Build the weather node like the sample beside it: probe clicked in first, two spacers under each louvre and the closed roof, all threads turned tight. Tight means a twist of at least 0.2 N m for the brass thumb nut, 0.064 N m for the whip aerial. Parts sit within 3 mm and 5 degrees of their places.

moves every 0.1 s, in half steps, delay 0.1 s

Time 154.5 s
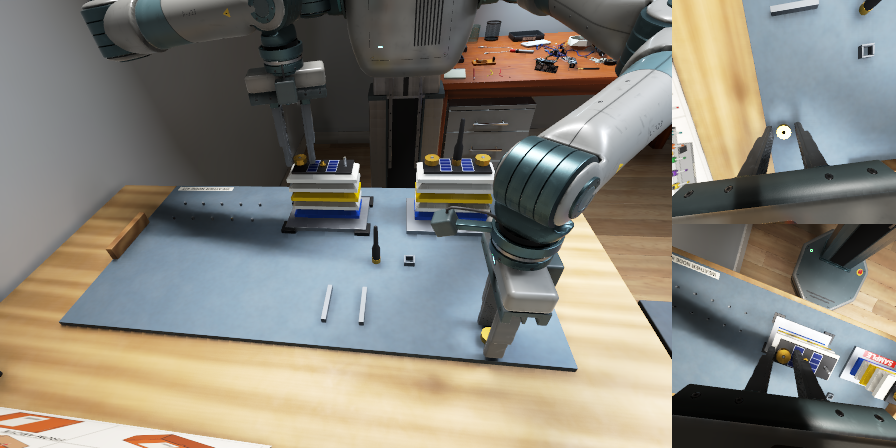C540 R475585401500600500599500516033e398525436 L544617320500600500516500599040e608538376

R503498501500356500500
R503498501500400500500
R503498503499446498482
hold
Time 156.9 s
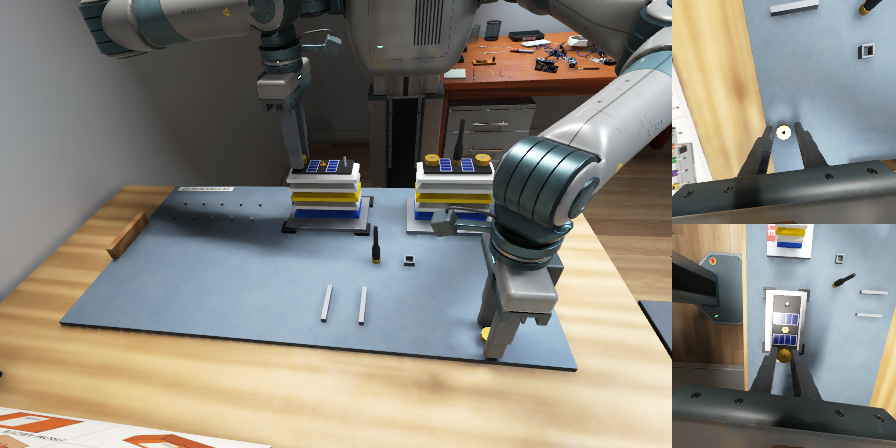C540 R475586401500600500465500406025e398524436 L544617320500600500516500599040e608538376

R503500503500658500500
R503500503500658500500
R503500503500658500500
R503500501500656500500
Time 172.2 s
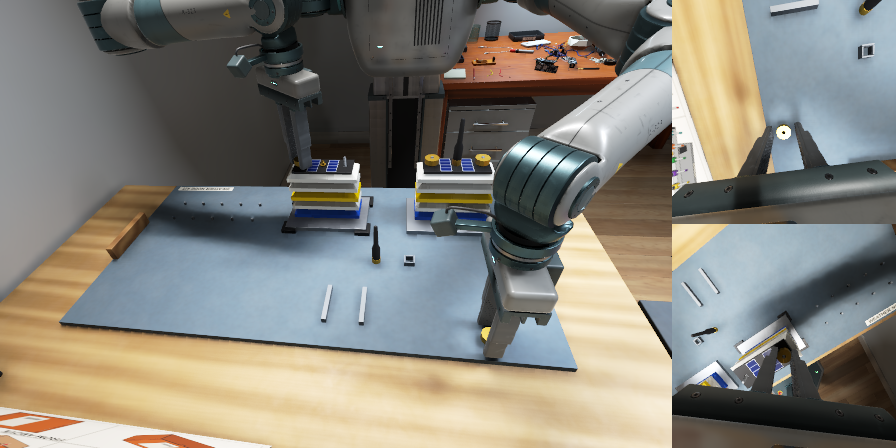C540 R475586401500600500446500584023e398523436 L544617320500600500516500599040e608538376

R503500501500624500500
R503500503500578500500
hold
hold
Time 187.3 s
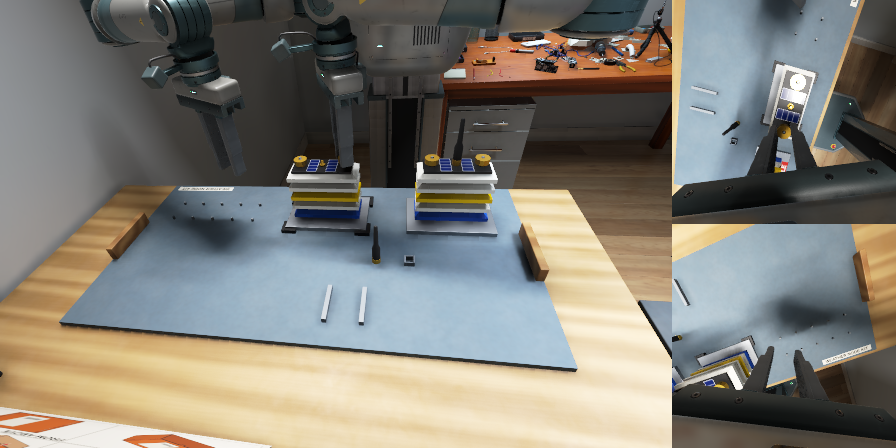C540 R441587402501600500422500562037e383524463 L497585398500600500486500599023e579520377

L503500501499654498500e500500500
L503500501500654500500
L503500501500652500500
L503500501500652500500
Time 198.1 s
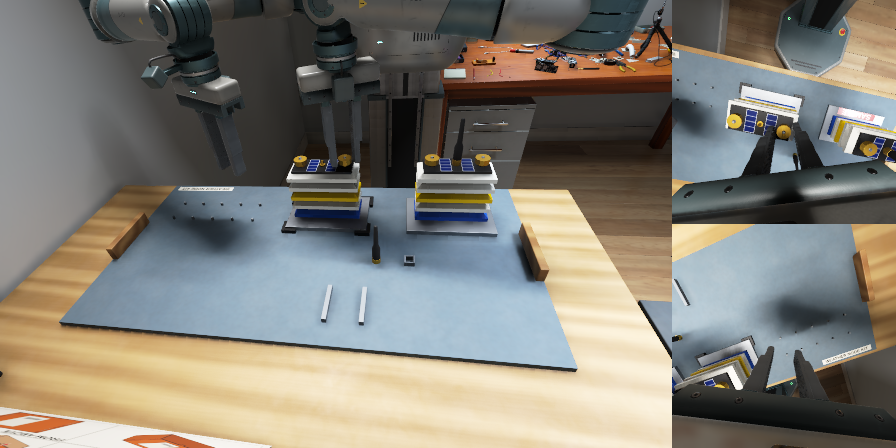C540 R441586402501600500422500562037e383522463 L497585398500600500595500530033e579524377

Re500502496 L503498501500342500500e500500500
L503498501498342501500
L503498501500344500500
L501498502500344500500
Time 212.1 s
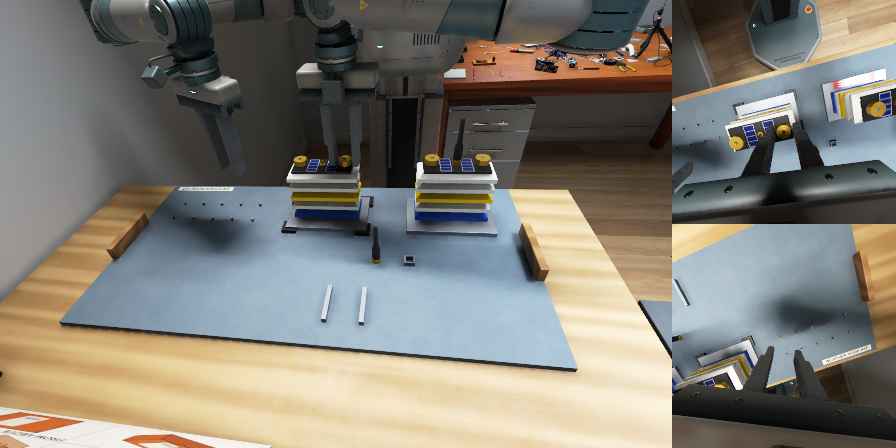C540 R441586401501600500422500562037e383523463 L497586398500600500599500484033e579524377

L503498503498344501500
L503498501498344501500
L503498501500342500500e500500500
L501498502500342500500
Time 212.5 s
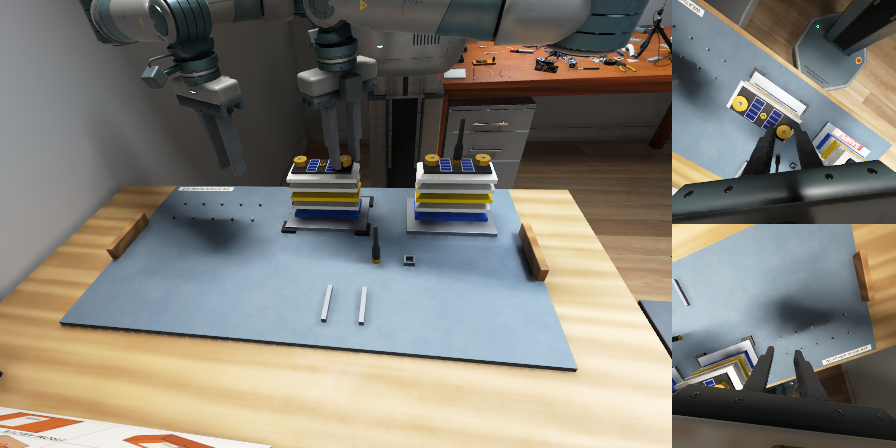C540 R441587401501600500422500562037e383523463 L497586398500600499577500564033e579525377

L503498501500342500500
L503498503500344500500
L503498501500344500500e502498499
L503498501499344503500
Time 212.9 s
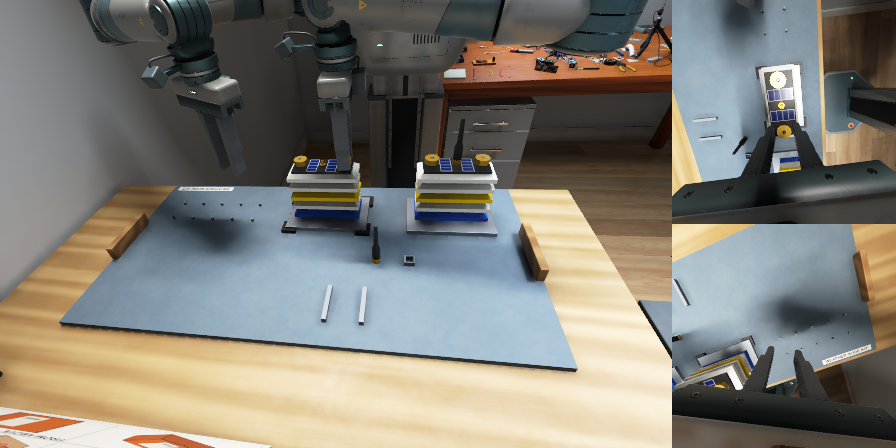C540 R441587401501600500422500562037e383523463 L497586398500600500502500600033e579524377

L503498501498342501500
L503498503500342500500
L501498504500342500500
L501498502501344502500
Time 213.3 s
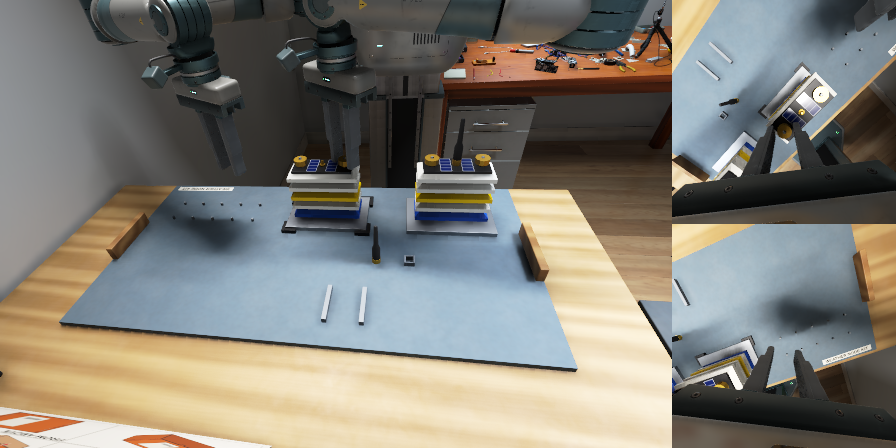C540 R441587402501600500422500562037e383523463 L497586398500600499434501575033e579524377

L501498502499344503500e502498499
L503498501499344503500
L503498503500342500500
L503498503500342500500
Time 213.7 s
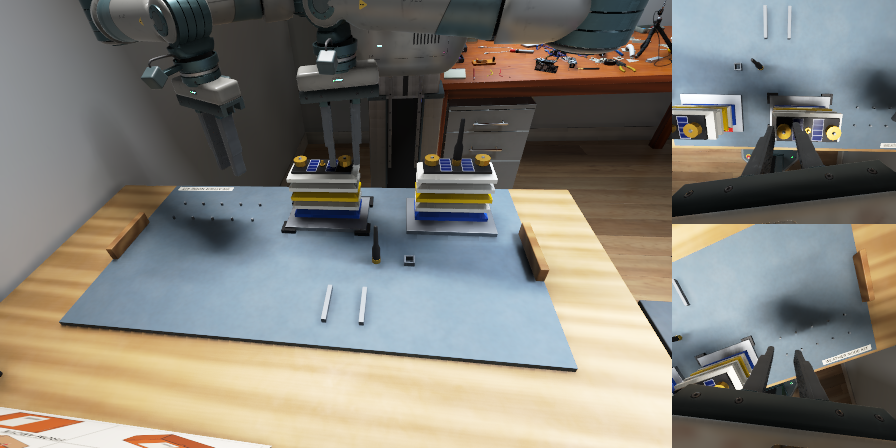C540 R441587401501600500422500562037e383523463 L497586398500600499401500489033e579524377

L503498501500344500500
L503498501501378502500
L503498501501424502478
hold
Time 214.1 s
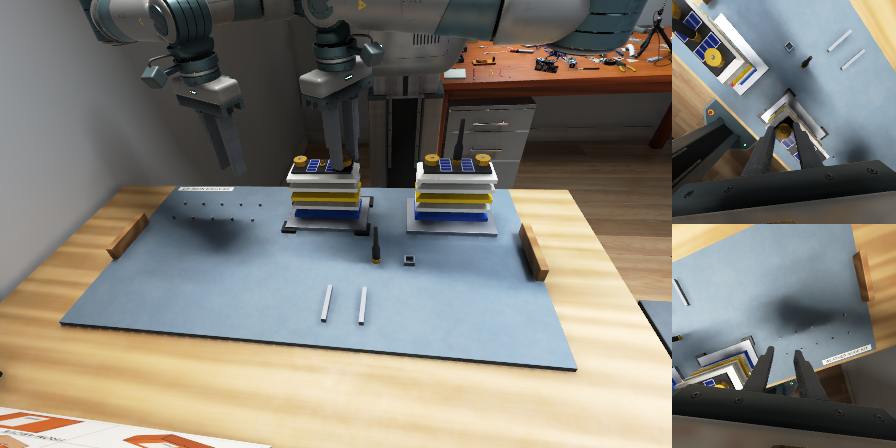C540 R441587401501600500422500562037e383523463 L497586398500600500437500422033e579524377

L503498501498488501500
hold
hold
L503498501500534500500
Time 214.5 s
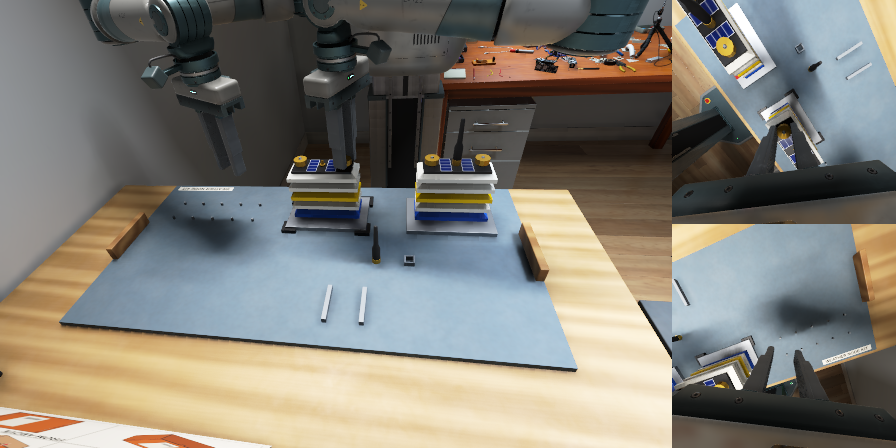C540 R441587402501600500422500562037e383523463 L497586398500600500445500417025e579525377

L503498501500580500500
L503498501500624500500e500498500
L503498501500646500500
L503500501500654500500
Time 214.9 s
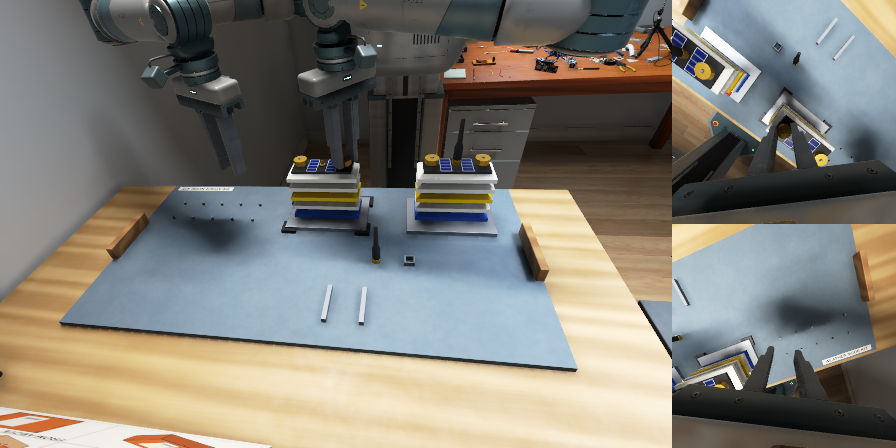C540 R441587402501600500422500562037e383523463 L497586398500600500421500438025e579525377

L503500501500656500500
L503500501500656500500
L503500501500656500500
L503500503500656500500e497494499
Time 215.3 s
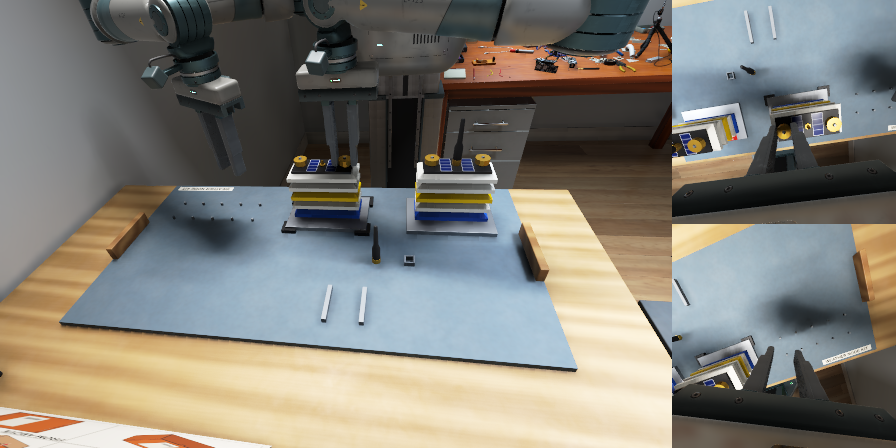C540 R441587402501600500422500562037e383523463 L497586398500600500404500528025e579525377

L503500503499656498500
L503500503499658498500
L503500501499658498500
L503500501500658500500
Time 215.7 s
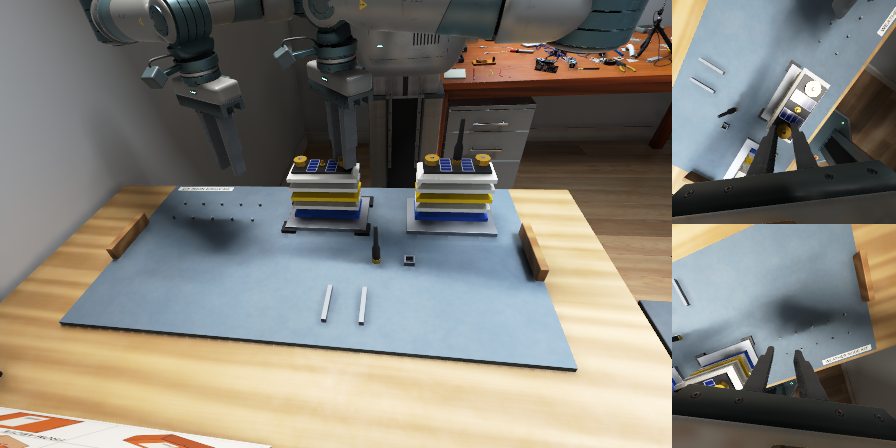C540 R441587402501600500422500562037e383523463 L497586398500600500458500591025e579524377

L503500501500656500500
L503500501500656500500
L503500501500656500500
L503500501500658500500e500498500
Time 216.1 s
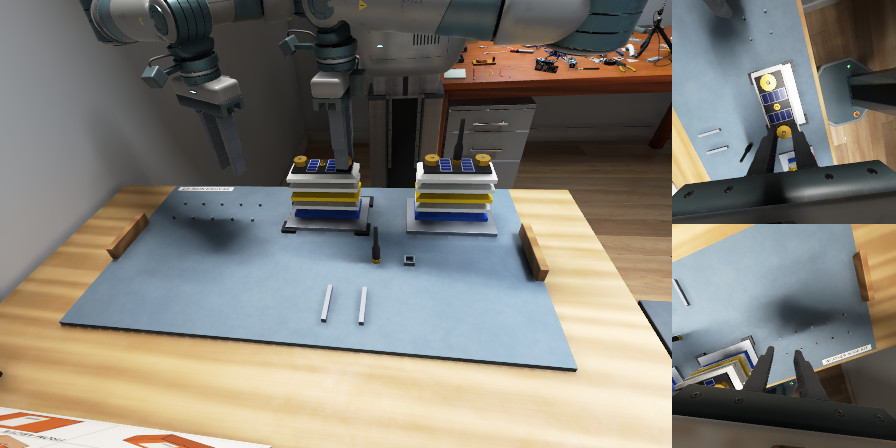C540 R441586402501600500422500562037e383523463 L497586398500600500530500595025e579525377

L503500501500658500500
L503500501500658500500
L503500501500658500500
L503498501500658500500
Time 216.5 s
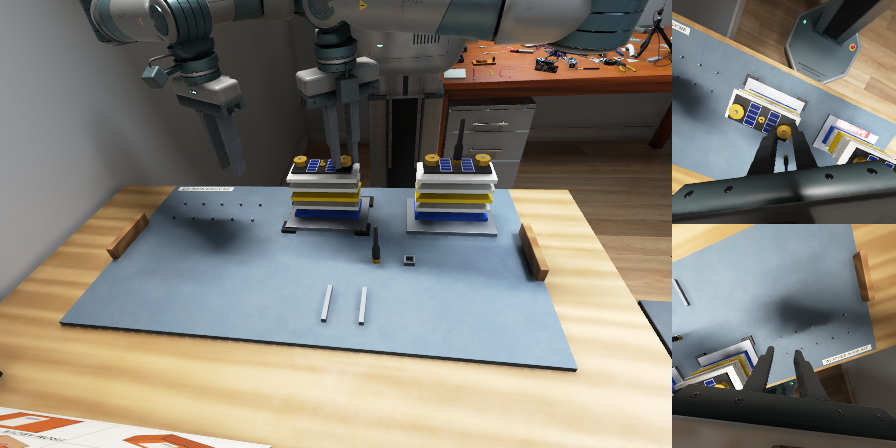C540 R441587401501600500422500562037e383523463 L497586398500600500592500540024e579524377

L503498501500658500500
L503498501500658500500
L503498503500628500500
L503498503500584500500
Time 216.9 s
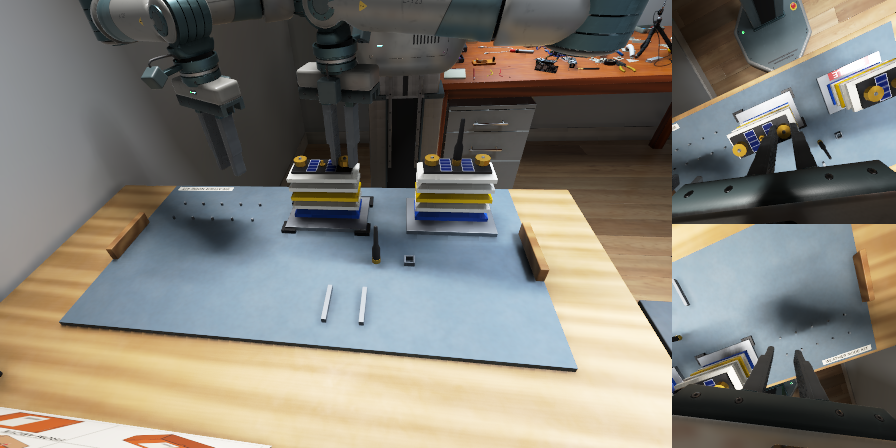C540 R441587401501600500422500562037e383523463 L497586397500600500586500449024e579525377

hold
hold
hold
hold
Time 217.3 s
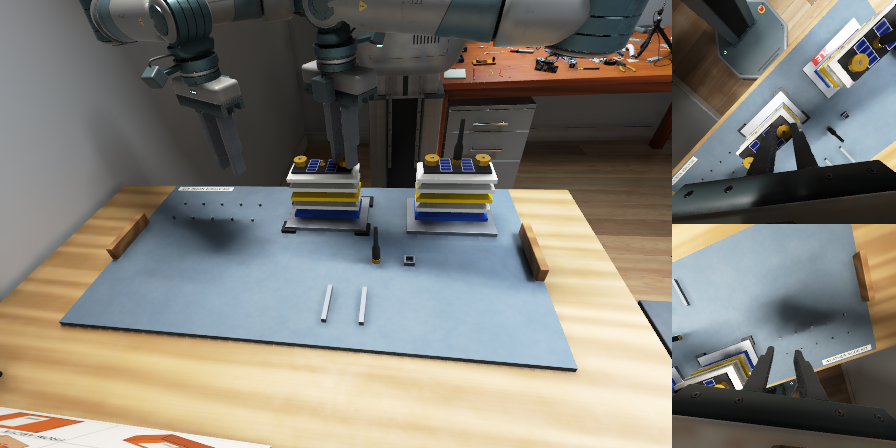C540 R441587402501600500422500562037e383523463 L497586398500600500570500429025e579525377

L503498501500534500500e497492499
L503498501500562500500
L503498501500562500500
L503498501500540500500
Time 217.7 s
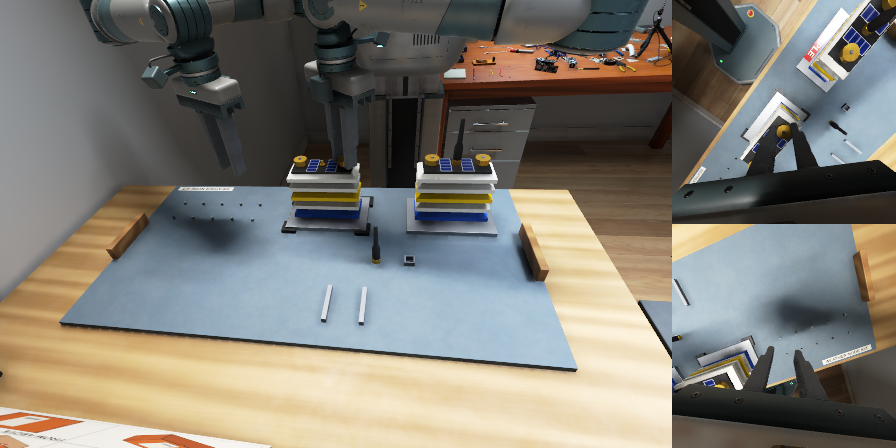C540 R441587402501600500422500562037e383523463 L497586398500600500556500417025e579524377

hold
hold
hold
hold
L503498501498500501513
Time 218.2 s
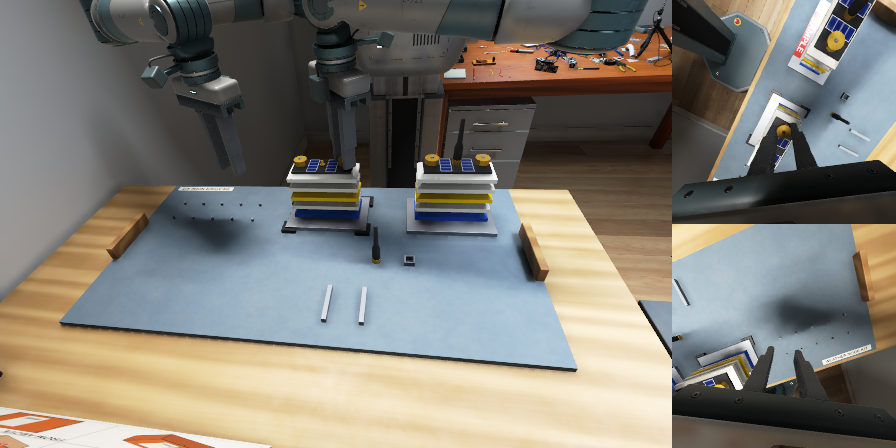C540 R441587402501600500422500562037e383523463 L497586398500600500546500411024e579524377

hold
hold
L503498503
R510496498
R522494491
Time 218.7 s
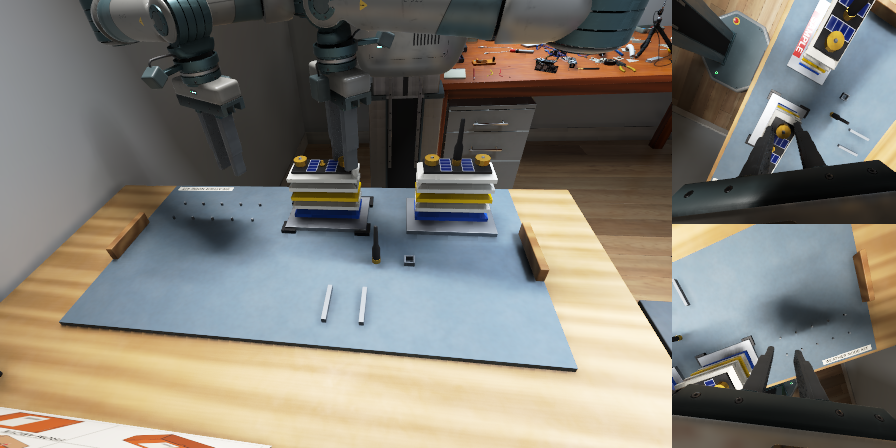C540 R441587401501600500422500562037e383523463 L497586398500600499546500411037e579524377

R536494484500500500492 L503482501
R547492477 L503456501
R556492472 L519442488500498500500
R562490467 L551448465500492500500
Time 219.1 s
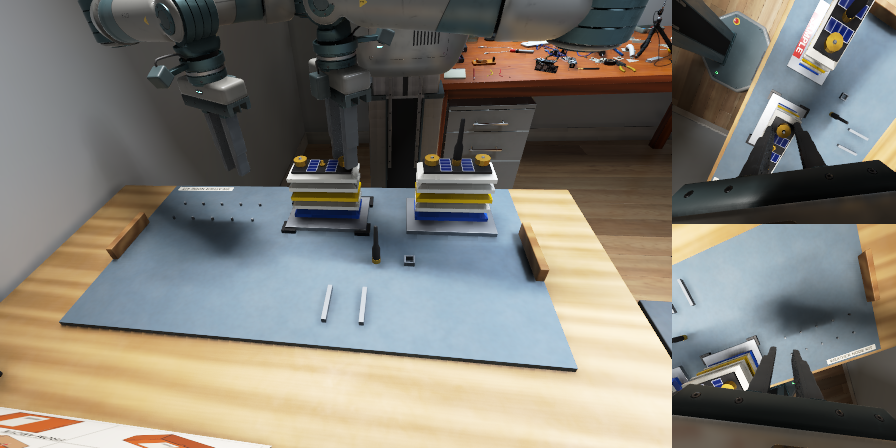C540 R444586400501600500422500562029e385523459 L497585398500600499546499411037e579523377

R570490464 L584468441500484500500
R575490462 L609490421500480500500
R579490460e545494424 L618506413500478500500
R577490461e550492425 L622516411500478500500
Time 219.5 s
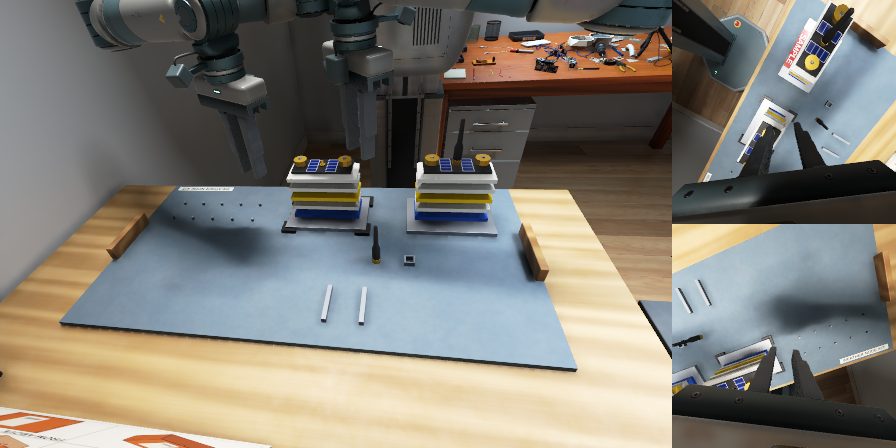C540 R454585394501600500422500562029e390523448 L506578390500600499551499414037e590519375

R575492460e552492426 L620518412500476500500
R573498463e552498430 L622520411500476500500
R573500461e555502431 L622520411500476500500
R575506462e559500432 L623520409500478500500
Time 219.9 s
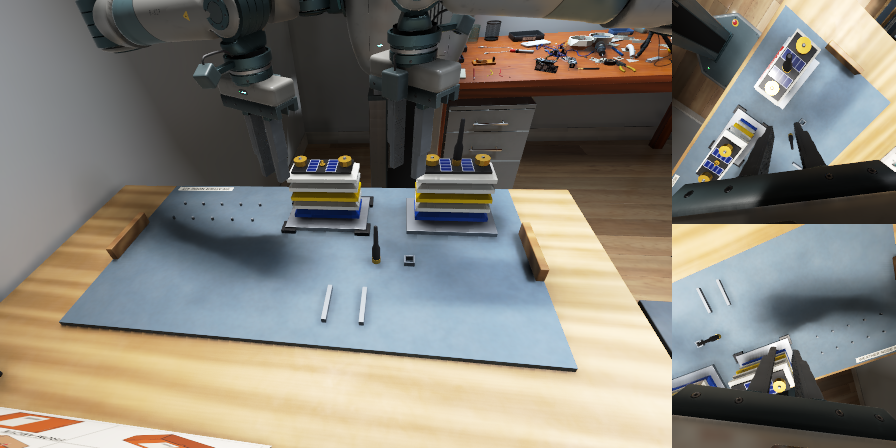C540 R465584388500600501422500562029e398522437 L523580377500600500560500420037e610522375

R575508462e560506433 L620518412499478498500
R575512462498502501500e561510435 L614518414499478498500
R573514463e562512439 L600514426499480498500
R572516463e563512441 L579512443500484500500
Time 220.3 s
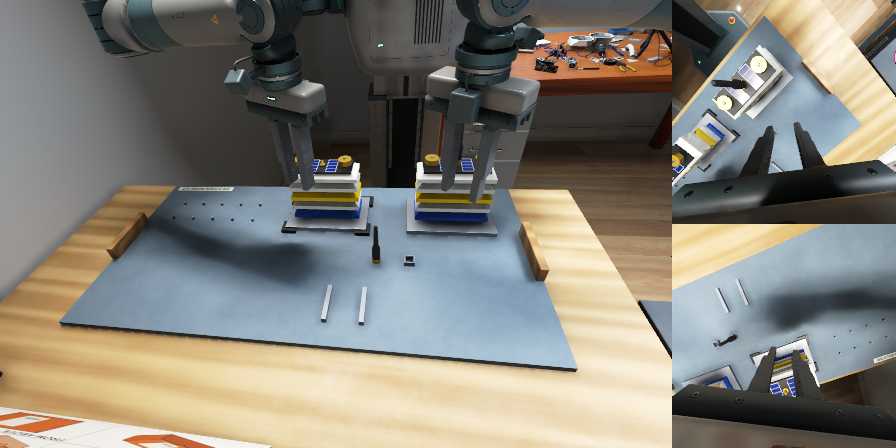C540 R478585381500600501422500562029e406522426 L544584361500600500571500429037e627524378

R572518463e564510445 L554508462
R571518461
R572516463 L512500493497498499500
R570516464
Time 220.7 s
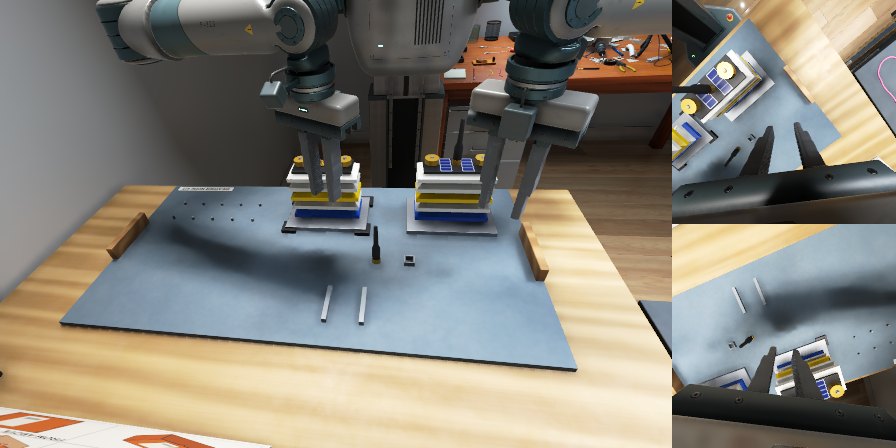C540 R489588374500600500422500563029e416523418 L554586353500600500575500434037e635525380

R568516465
R564516466
R559516470
R548514475
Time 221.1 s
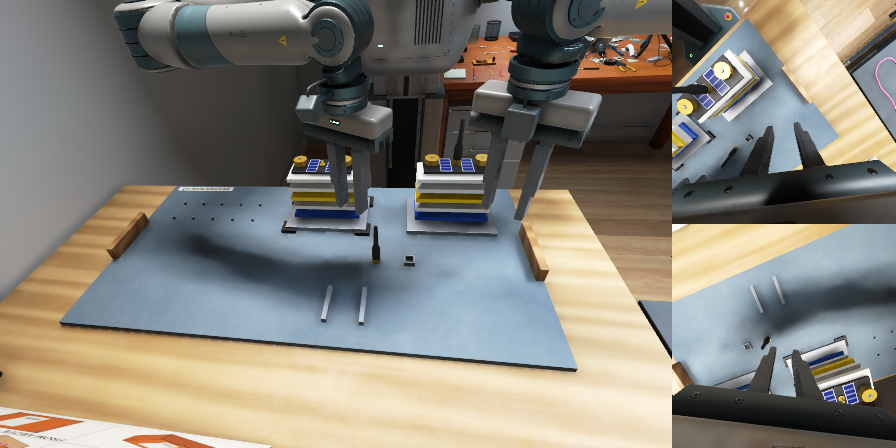C540 R500591368500600500422500563029e426525411 L555586353500600500576499435037e635525380

R539514480
R531512486
R522510491
R513506495
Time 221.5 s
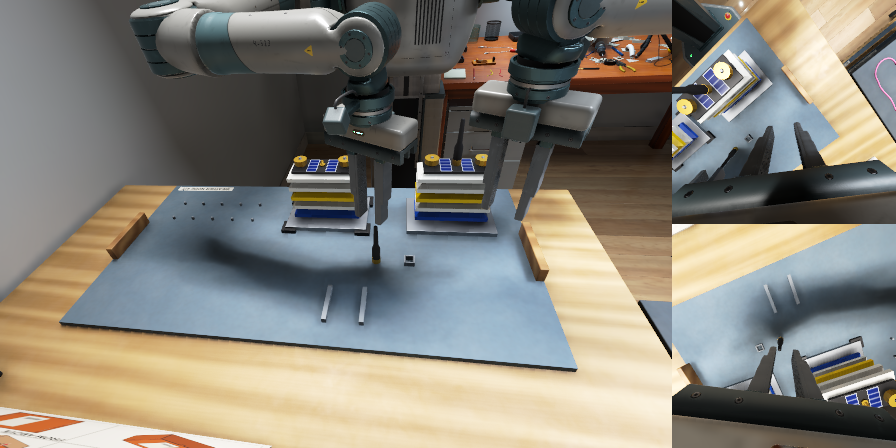C540 R507594364500600500422500563029e433527407 L555586353500600499576499435037e635525380

hold
hold
hold
hold
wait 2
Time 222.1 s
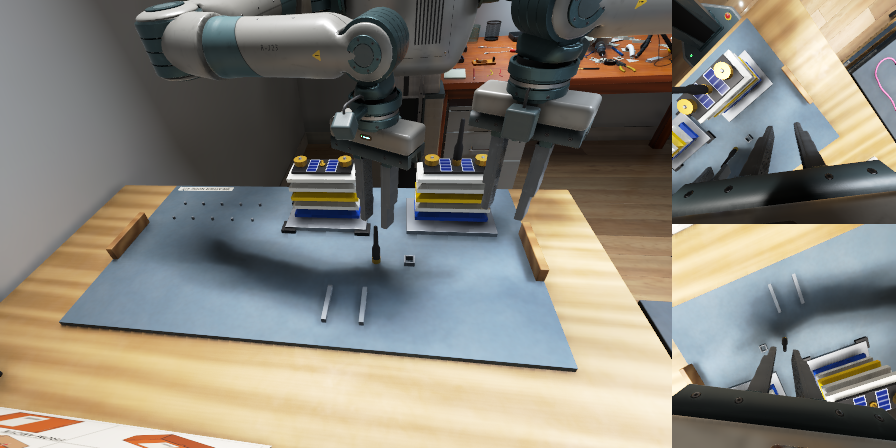C540 R509595363500600500422500563029e435528406 L555586353500600499576499435037e635525380

L498498501
hold
hold
L499498503
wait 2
R496524501
R494548500500502500500
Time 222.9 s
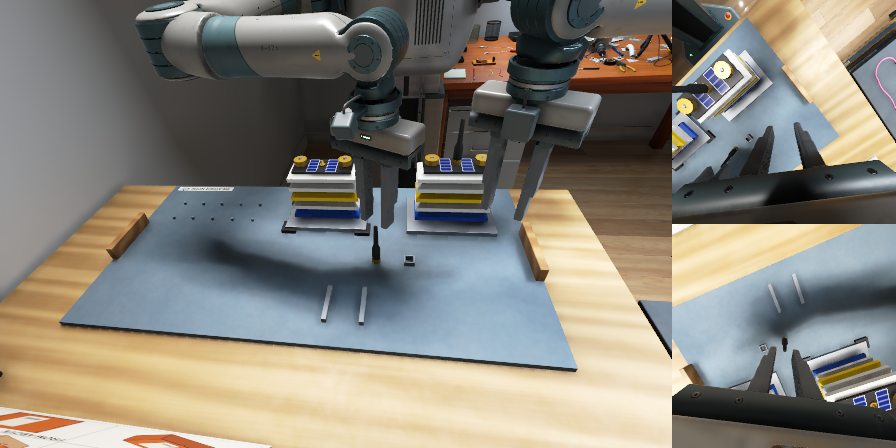C540 R509595363500600500422500563029e435528406 L555586353500600499576499435037e635525380

R494572500e504538500
R496580501
R498582501
R501578502
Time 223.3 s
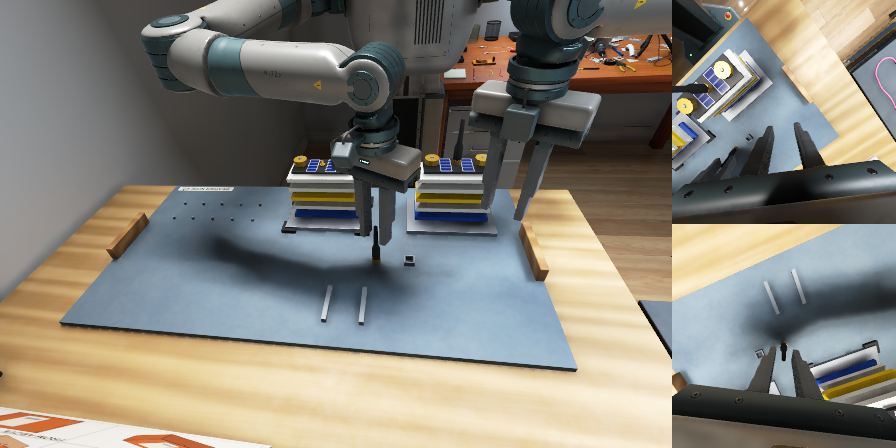C540 R508605363500600500423500563029e435532406 L555586353500600499576499435037e635525380

R501560502
R501538502
hold
hold
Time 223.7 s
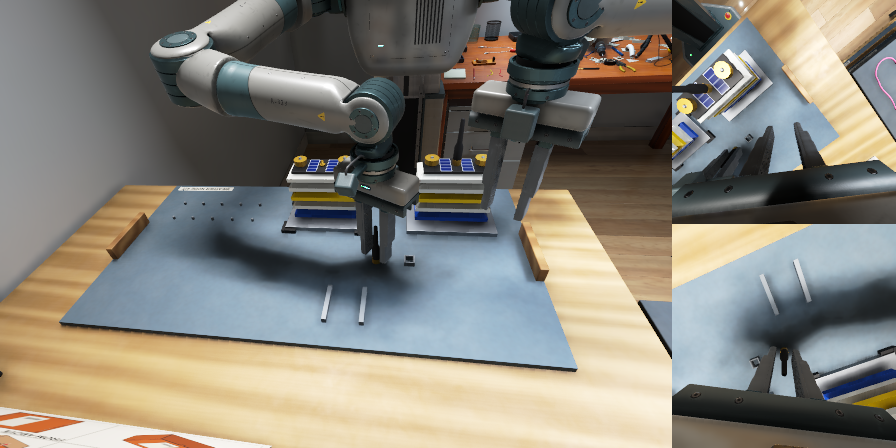C540 R508614363500600500423500563029e435539407 L555586353500600499576499435037e635525380

hold
hold
R499498503500500500478
hold
hold
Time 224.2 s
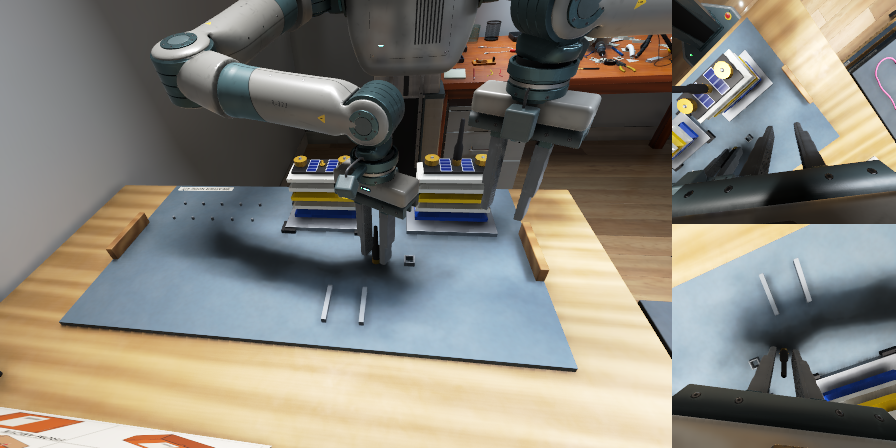C540 R508615363500600500423500563019e435539407 L555586353500600499576499435037e635525380

hold
R501496502
R501488502
R501474502
R500456504500496500500
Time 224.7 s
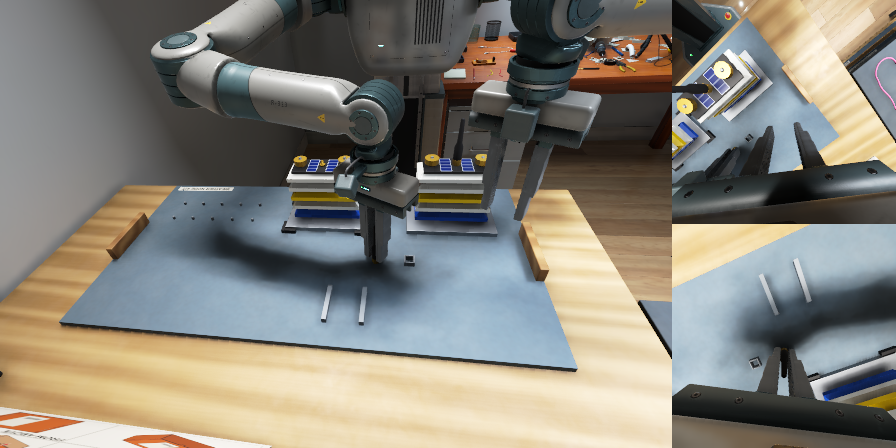C540 R508615363500600500423500563014e435539407 L555586353500600499576499435037e635525380

R495438510500486500500
R483422528500456500500
R471410548500424500500e461442515
R461406565500396500500
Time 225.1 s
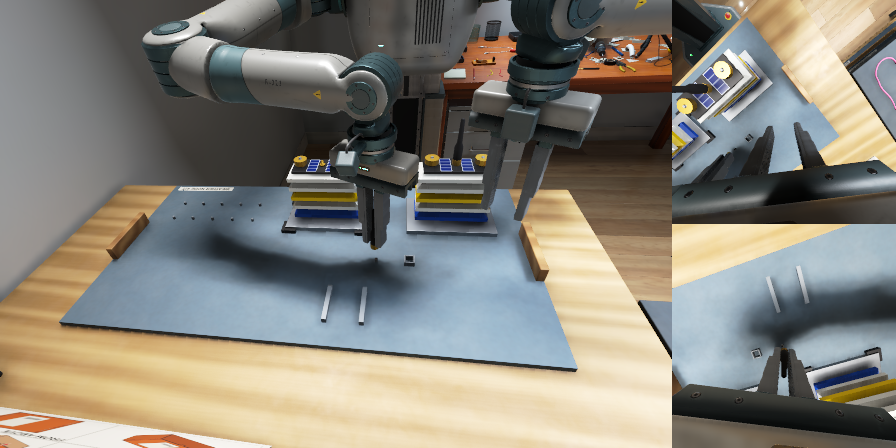C540 R507605365500600500416500554014e434535407 L555586353500600500576499435037e635525380

R458402573500382500500
R455402576503376501500
R455402576503374501500
R455406578503374501500
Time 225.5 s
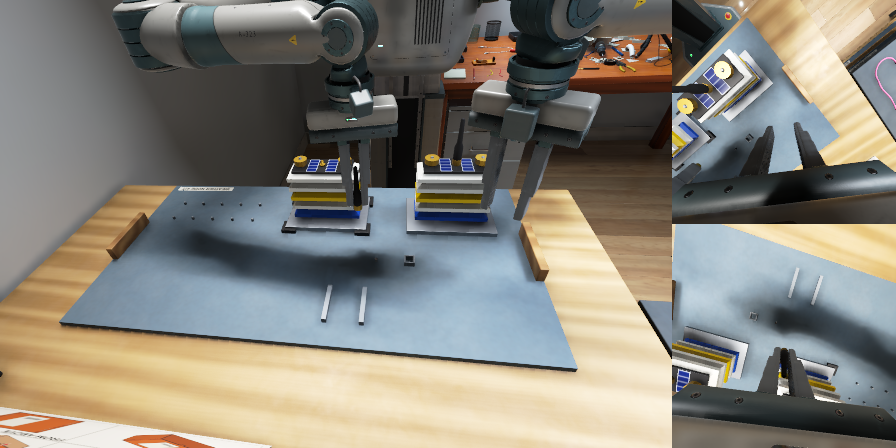C540 R500590376500600499400500494014e424525412 L555586353500600499576499435037e635525380

R455412578501374502500e449456539
R455428578501374502500e450464541
R456444575501374502500e448472544
R458470573503378501500
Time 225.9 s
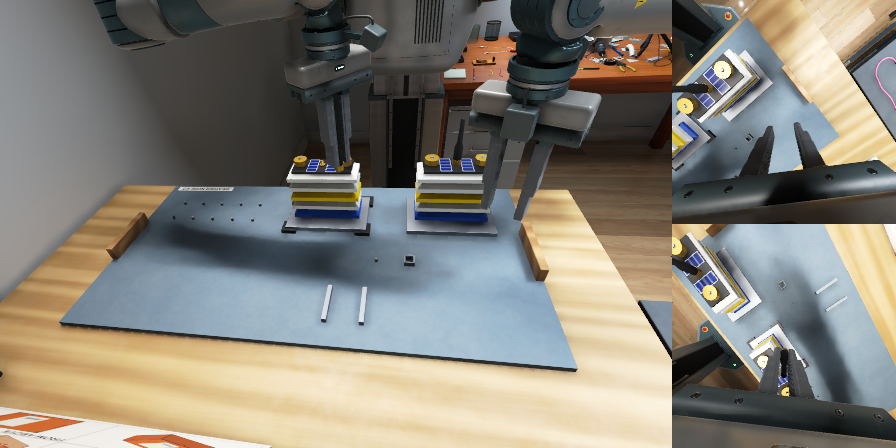C540 R493577387500600499427500432014e416518418 L555586353500600499576499435037e635525380

R460490567503388501500
R468508556503408501500
R476520544500430500500
R485520527500456500500
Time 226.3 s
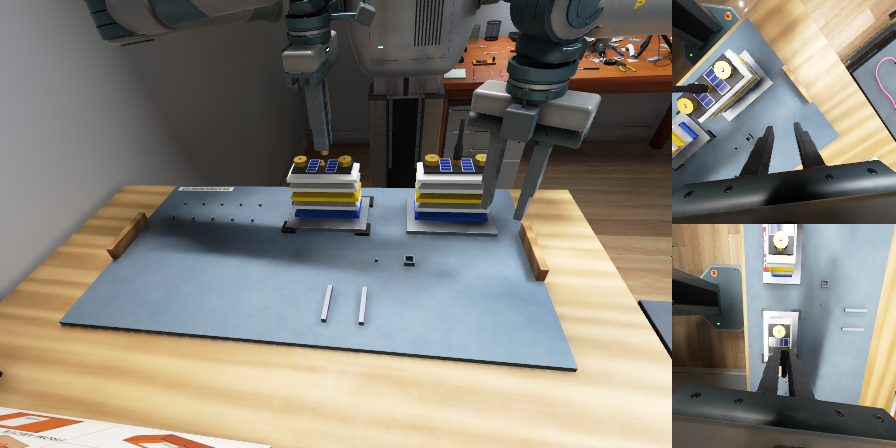C540 R487576397500600500477500403014e409517425 L554586353500600499576499435037e635526380

hold
hold
hold
hold
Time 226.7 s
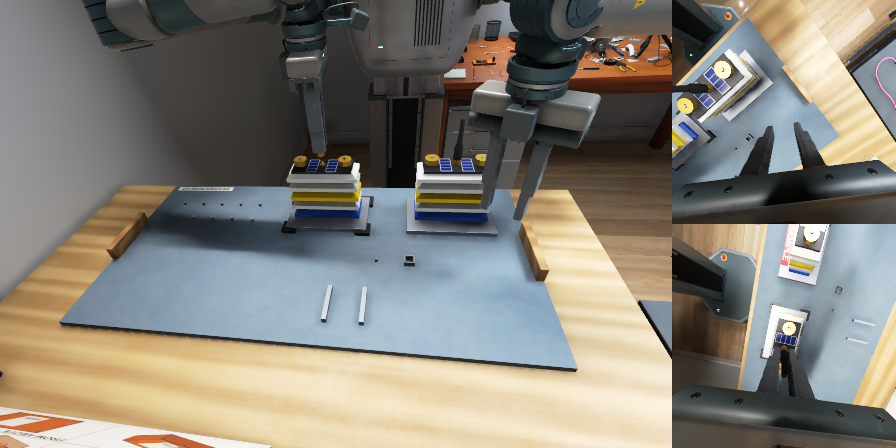C540 R486578400500600500491500400014e406519427 L554586353500600499576499435037e635526380

R501504504
R501508504
R501514504
R501514502
R501516502
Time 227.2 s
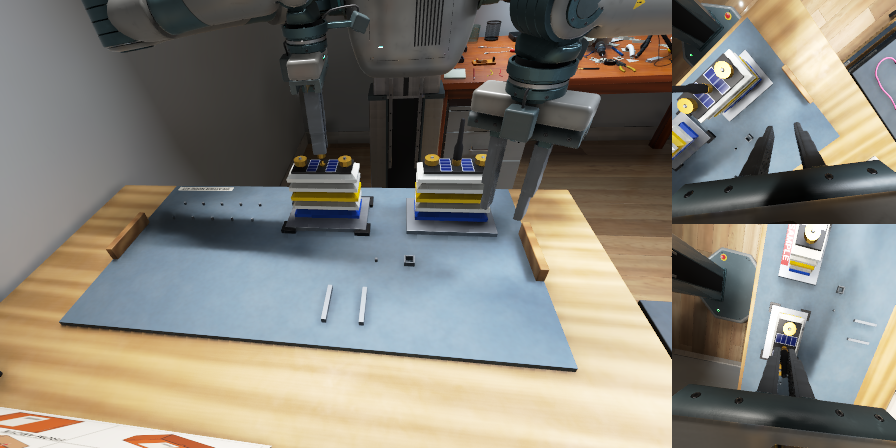C540 R486579400500600500491500400014e406520427 L554586353500600499576499435037e635526380

R501514502
R501512502
R501508502
hold
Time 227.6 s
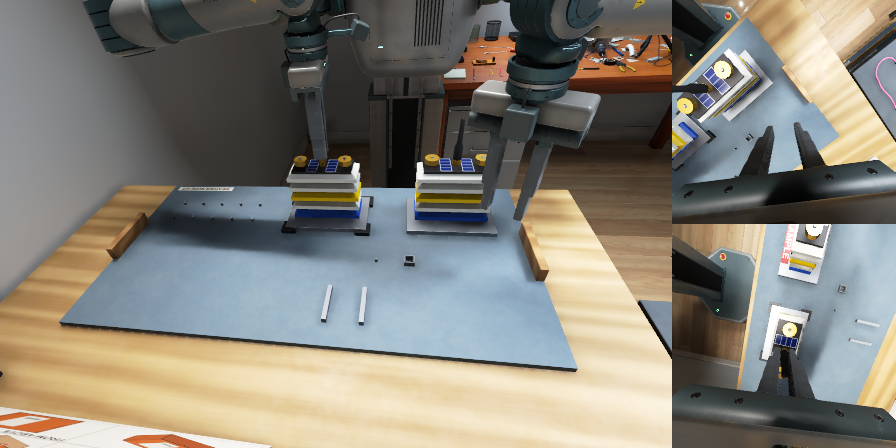C540 R486582400500600500491500400014e406522427 L554586353500600499576499435037e635526380

R501502502
hold
hold
R501500502500546500500
R501500502500592500500
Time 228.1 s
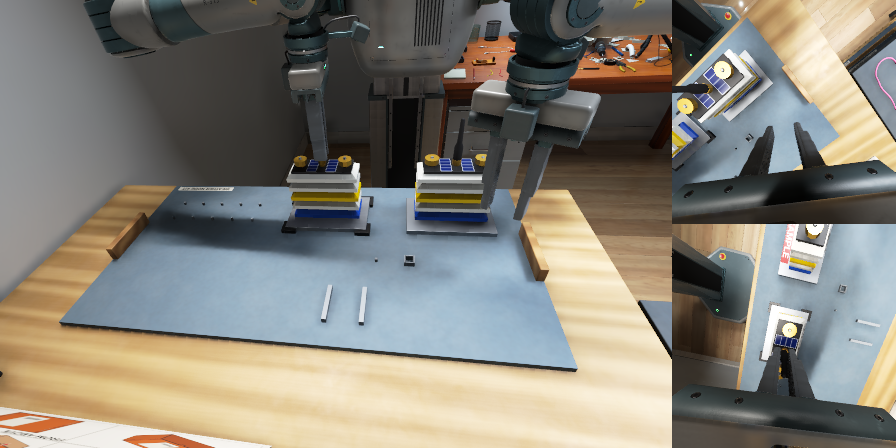C540 R486582400500600500491500400014e406522427 L555586353500600499576499435037e635526380

R501500502500632500500e498492501
R501500502500646500500
R501500502500652500500
R501500502500652500500
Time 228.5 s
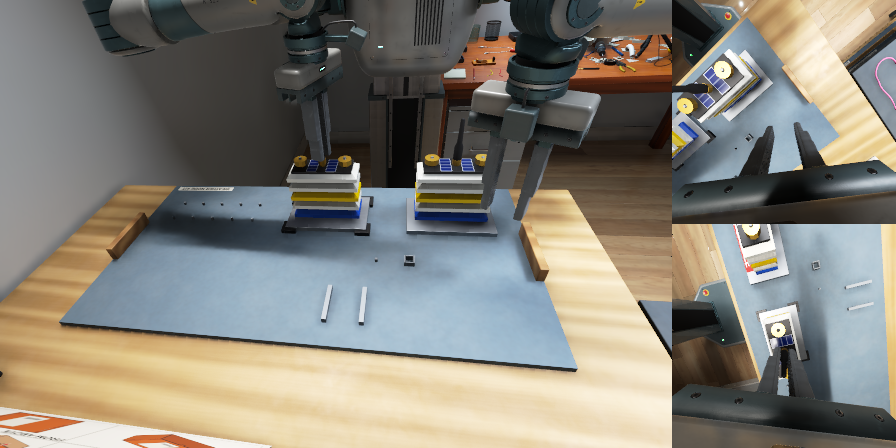C540 R486582400500600500448500415014e406521427 L554586353500600499576499435037e635525380

R501500502500652500500
R501500502500652500500
R501500502500652500500e500492500
R501500502500652500500
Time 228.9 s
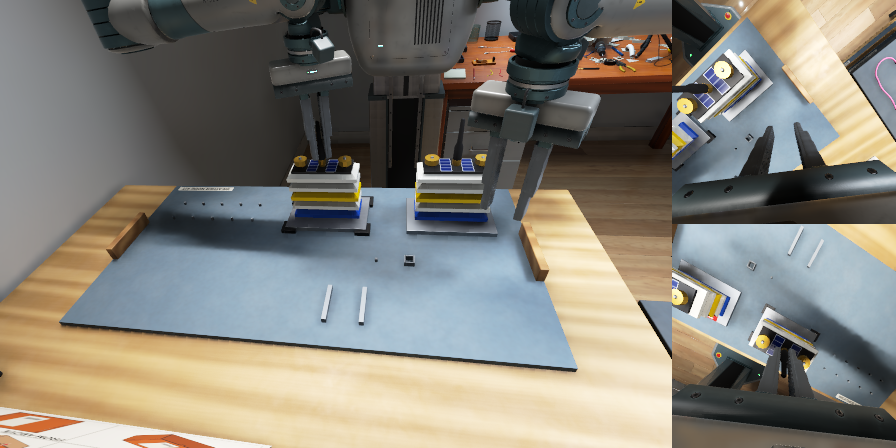C540 R486582400500600500400500491014e406520427 L555586353500600499576499435037e635525380

R501500502500652500500
R501500502500652500500
R501500502500652500500
R501500502500652500500e502494499
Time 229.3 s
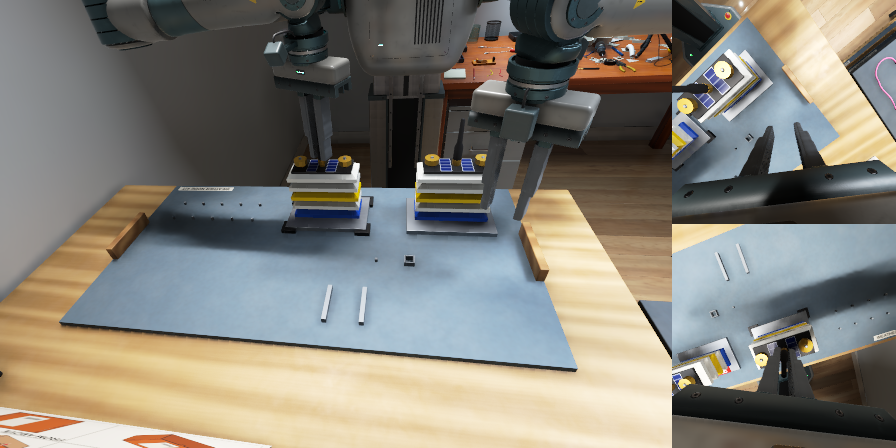C540 R486582400500600500419500559014e406519427 L554586353500600499576499435037e635525380

R501500502500636500500
R501500502500594500500
hold
hold
